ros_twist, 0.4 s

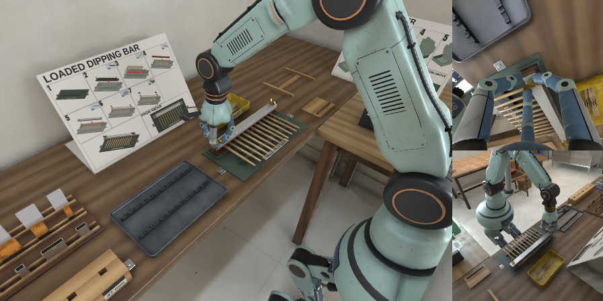R 467 -41 60, 0 0 -100, 43 -90 1, 22, tips 0 -19 147, 17 10 147, -17 10 147. Base. Camera 85 504 634, 39 -62 -68, -84 -55 2

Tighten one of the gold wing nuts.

twist: {linear: {x: 0.019, y: -0.001, z: 0.001}, angular: {x: 0.02, y: 0.01, z: -2.08}}
gripper: {position: 0.022}
thumb: {thumb_x: 0.000, thumb_y: 0.000, thumb_z: 0.000}
index: {index_x: 0.000, index_y: 0.000, index_z: 0.000}
middle: {middle_x: 0.000, middle_y: 0.000, middle_z: 0.000}
cmd_vel: {linear: {x: 0.000, y: 0.000}, angular: {z: 0.000}}
